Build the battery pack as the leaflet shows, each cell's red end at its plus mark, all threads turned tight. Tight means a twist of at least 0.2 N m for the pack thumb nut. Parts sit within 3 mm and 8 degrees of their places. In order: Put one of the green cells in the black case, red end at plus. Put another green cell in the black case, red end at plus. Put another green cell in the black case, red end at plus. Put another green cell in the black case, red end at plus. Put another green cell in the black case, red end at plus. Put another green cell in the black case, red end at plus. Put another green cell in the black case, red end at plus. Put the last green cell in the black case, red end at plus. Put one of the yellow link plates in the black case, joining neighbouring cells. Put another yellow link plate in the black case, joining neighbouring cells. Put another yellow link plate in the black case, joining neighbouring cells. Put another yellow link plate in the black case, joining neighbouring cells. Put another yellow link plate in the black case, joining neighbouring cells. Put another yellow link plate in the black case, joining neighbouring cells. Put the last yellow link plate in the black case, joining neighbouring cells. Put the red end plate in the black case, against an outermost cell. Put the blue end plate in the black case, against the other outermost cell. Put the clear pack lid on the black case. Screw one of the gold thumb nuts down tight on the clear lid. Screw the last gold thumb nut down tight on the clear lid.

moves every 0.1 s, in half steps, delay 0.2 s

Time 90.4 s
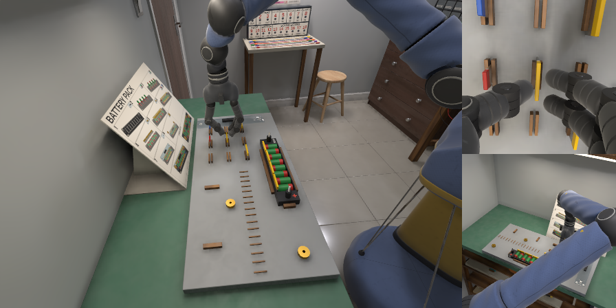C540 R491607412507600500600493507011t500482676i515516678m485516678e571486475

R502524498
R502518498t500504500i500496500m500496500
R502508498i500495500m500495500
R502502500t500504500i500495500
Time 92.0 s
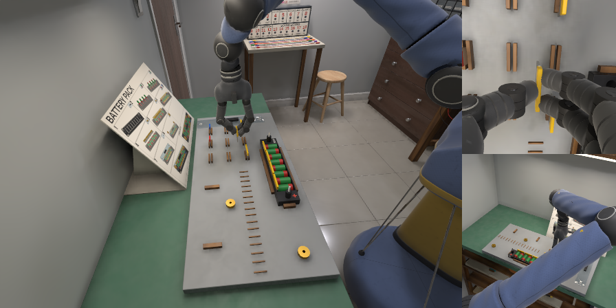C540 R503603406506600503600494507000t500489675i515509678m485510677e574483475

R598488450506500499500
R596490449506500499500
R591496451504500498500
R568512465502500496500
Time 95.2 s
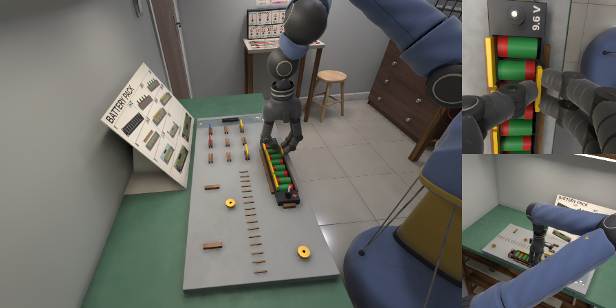C540 R536611389509600501599491507000t500489675i515510678m485509677e575486480

Rt500514494i500488495m500489495
Rt500501500i500499500m500499500
Rt500498500i500501500m500501500
Rt500497500i500503500m500502500
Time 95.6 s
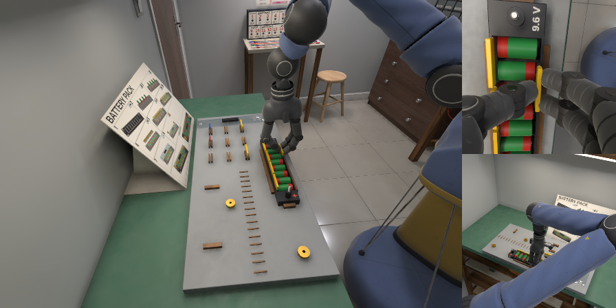C540 R536611389509600501599491507000t500488676i515510678m485510678e576486480

Rt500497499i500503499m500503499
hold
Rt500498500
Ri500503500m500503500
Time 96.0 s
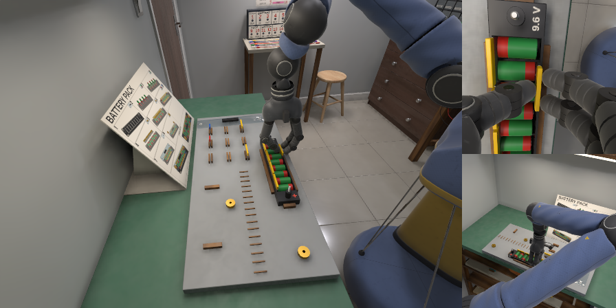C540 R536611389509600501599491507006t500484675i515513678m485513677e576486480

R500482504t500499501m500502501
R495456514t500499501m500502501e518500518
R481446532500500502500e537478516
R462454560t500499500e549464511
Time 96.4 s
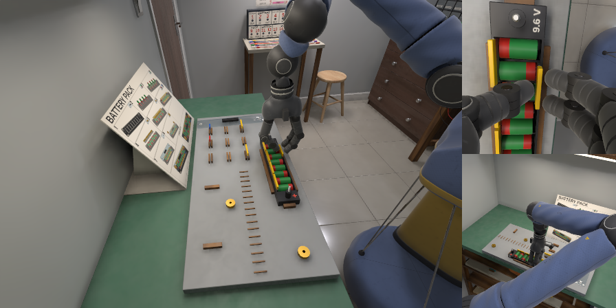C540 R535608390509600501599491507010t500483676i515516678m485515678e576486481

R445468583e540480518
R439486590e525506527
R436496594502500502500e523492510
R436498594e525472492
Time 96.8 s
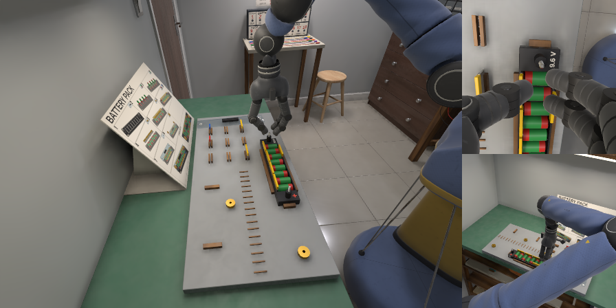C540 R526600404509600500599492508011t500482676i515516678m485516678e585481485

R438496592e515480493
R440502592
R450518577
R469536551
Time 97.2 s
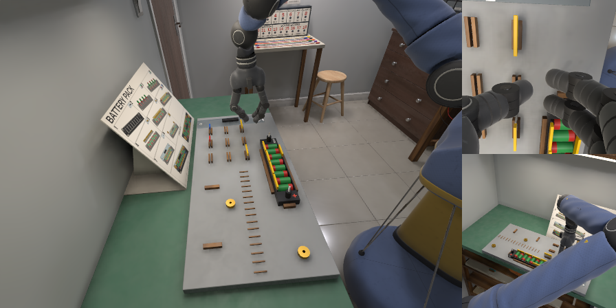C540 R512600424508600500599492508011t500482676i515516678m485516678e590478486

R485536525
R497516506
R502500500502500504500
hold
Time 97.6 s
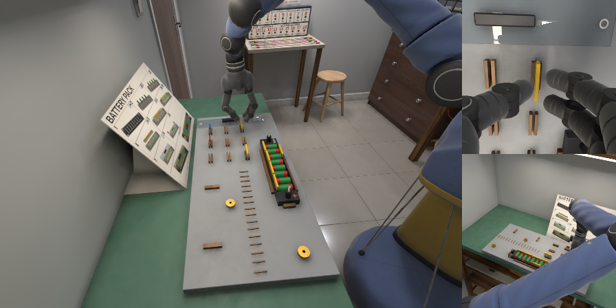C540 R505607433508600500599492508011t500482676i515516678m485516678e588482487

hold
R502510498
R502520496
R502522498
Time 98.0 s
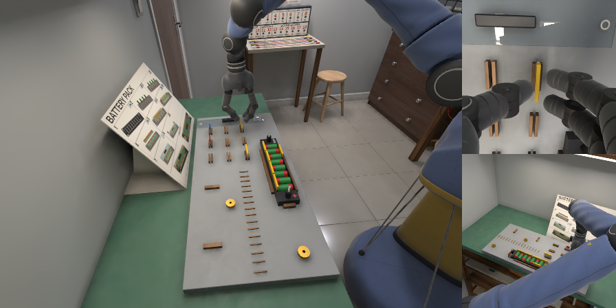C540 R505608433507600500599493507011t500482676i515516678m485516678e588482488

R502518498t500503500i500497500m500496500
R504512498t500504500i500496500m500495500
Rt500504500m500495500
Rt500504500i500496500m500495500
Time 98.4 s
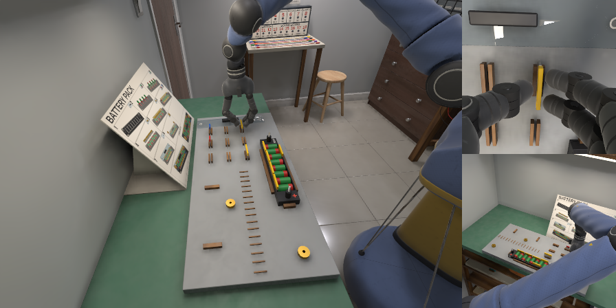C540 R505612433507600500599493507009t500483676i515515678m485515678e587485489

Rt500504500i500496500m500495500
Rt500499500i500496500m500499500
Rt500505498i500497499m500495498
R502494498t500516492i500489495m500487494
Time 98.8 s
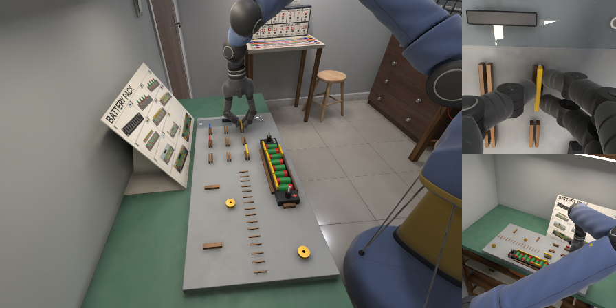C540 R505613433507600500599493507002t500486677i515511678m485511679e587485489

R505476494t500527486i500482491m500480490
R510454485502500500500t500528484i500480489m500478488
R524444460t500527485i500480490m500477489
R537448435502500500500
